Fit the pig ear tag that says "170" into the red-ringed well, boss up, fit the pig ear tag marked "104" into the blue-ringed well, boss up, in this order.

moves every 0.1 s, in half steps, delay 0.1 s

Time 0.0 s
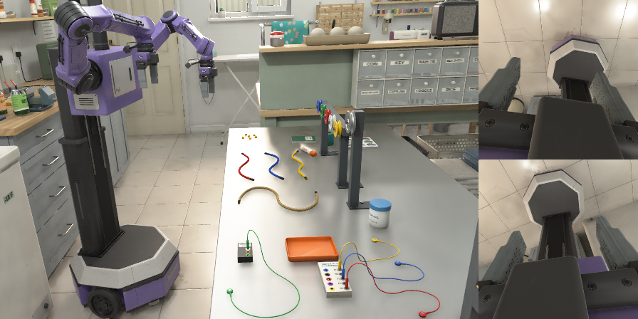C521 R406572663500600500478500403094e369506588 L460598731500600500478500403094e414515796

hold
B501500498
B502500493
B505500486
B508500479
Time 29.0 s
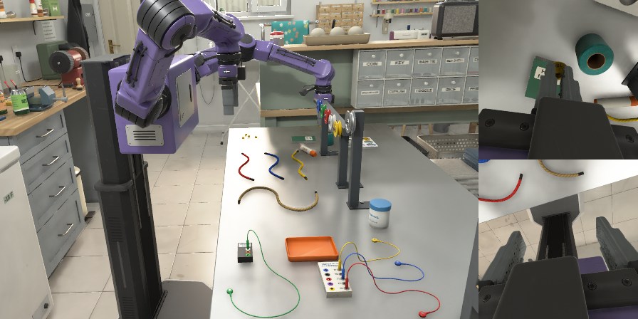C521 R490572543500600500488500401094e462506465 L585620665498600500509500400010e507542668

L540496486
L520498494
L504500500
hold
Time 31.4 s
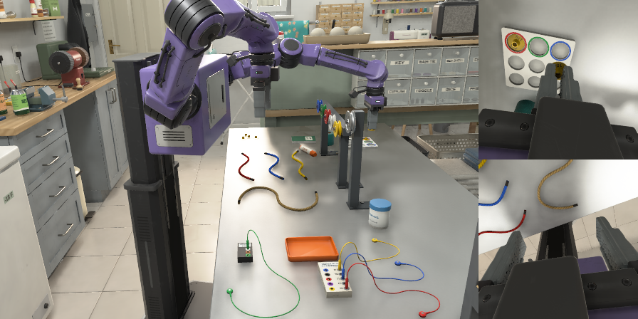C521 R513572532500600500479500402094e477506457 L626619641499600500499500400010e545544649

L501526497
L499534498
L501536497
L501536497
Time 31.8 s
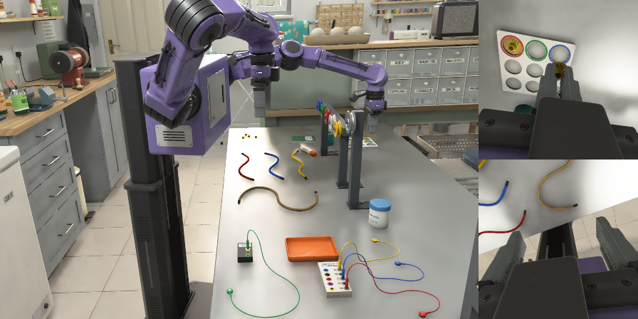C521 R513572532500600500479500402094e477506457 L626624641499600500499500400010e546547648

L501538497
L501536497
L500534500
L500526500
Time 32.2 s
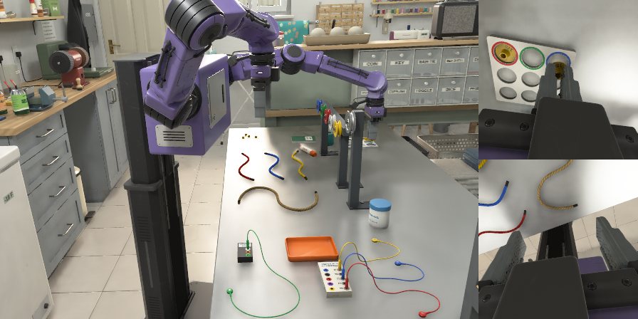C521 R513572532500600500479500402094e477506457 L626631640499600500499500400010e547551646

L500518500
hold
hold
hold
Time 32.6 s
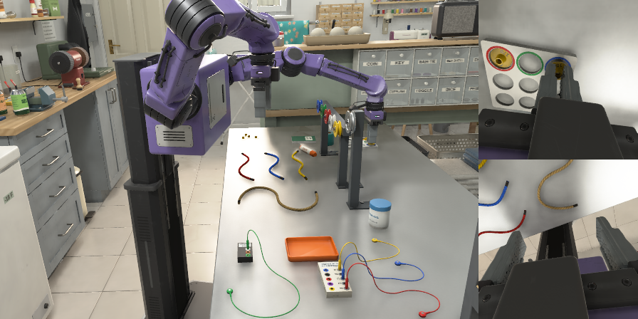C521 R513572532500600500479500402094e477506457 L626633640499600500499500400010e547552646

L500506500
L500510500
L500514500
L500512500
hold
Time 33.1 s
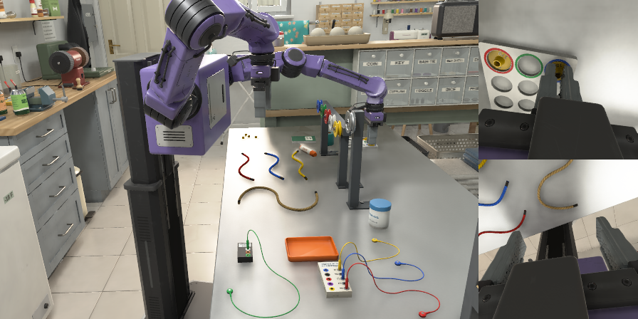C521 R513572532500600500479500402094e477506457 L626635640499600500499500400010e547553645

L500506500
hold
hold
hold
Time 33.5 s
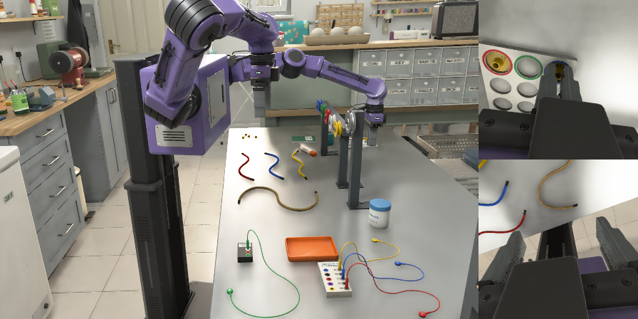C521 R513572532500600500479500402094e477506457 L626636640500600500499500400010e547554645

L500504500500500500510
hold
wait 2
L498498501
L498484501
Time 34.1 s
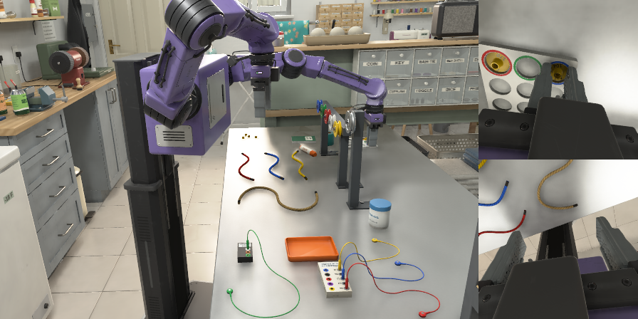C521 R513572532500600500479500402094e477506457 L626636640500600500499500400020e547554645

L498464501500500500517
L496438500
L489420497500500500537
L478410496e476438535
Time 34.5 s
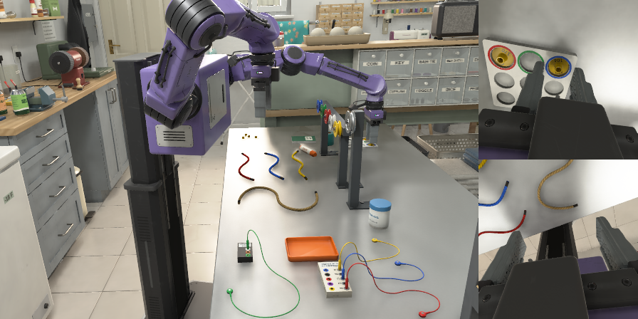C521 R513572532500600500479500402094e477506457 L626629640500600500499500400051e546547648

L466412495501500502529e468438542
L464424496e469448539
L467442497
L479466499
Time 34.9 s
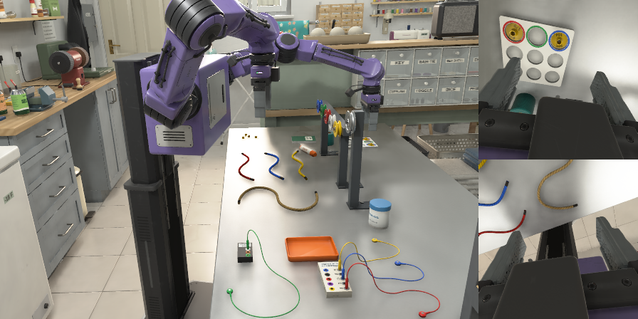C521 R513572532500600500479500402094e477506457 L621614639500600500499500400094e540537655

hold
hold
hold
hold
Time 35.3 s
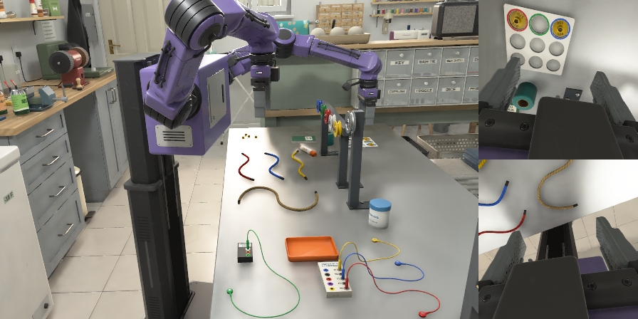C521 R513572532500600500479500402094e477506457 L619611639499600500499500400094e539536656

L499498498
hold
hold
L500500500
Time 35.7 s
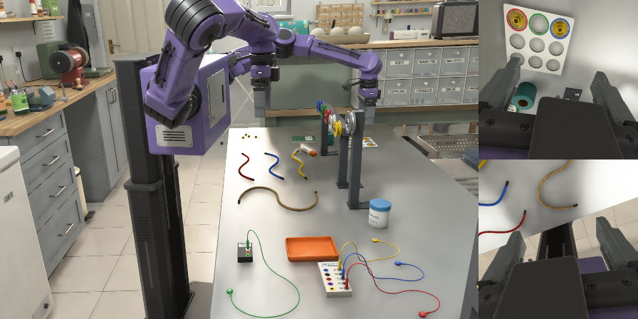C521 R513572532500600500479500402094e477506457 L619611639499600500499500400094e539536656

hold
hold
hold
hold
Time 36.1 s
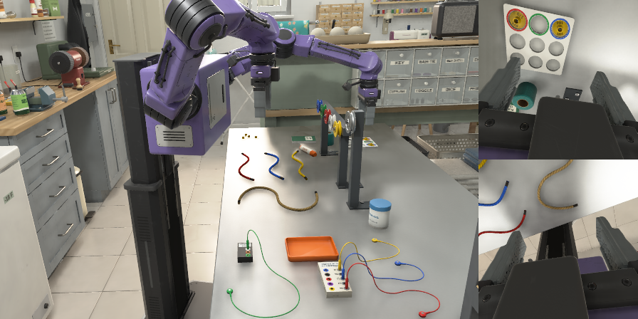C521 R513572532500600500479500402094e477506457 L619611639499600500499500400094e540536656

hold
hold
hold
hold
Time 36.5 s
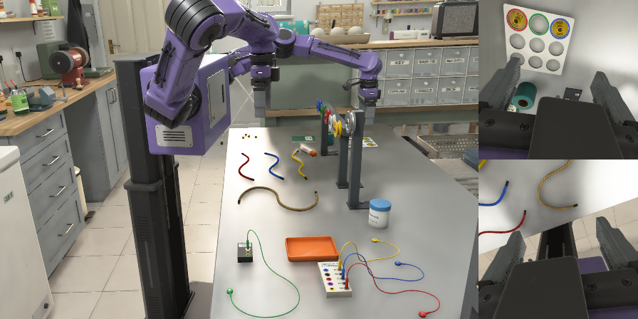C521 R513572532500600500479500402094e477506457 L619611639499600500499500400094e540536656

done
